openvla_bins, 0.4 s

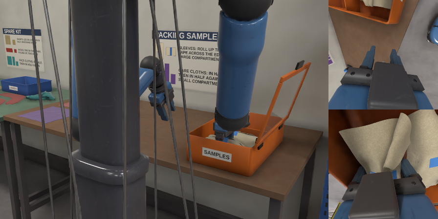R 239 161 1318, 1 96 28, 56 -24 80, 82. L 15 13 1286, 27 72 64, -48 68 -56, 45. Base. Camera 560, 0 -96 -27

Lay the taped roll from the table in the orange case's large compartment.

128 130 128 128 128 128 197 128 128 128 128 128 128 123 128 128 128
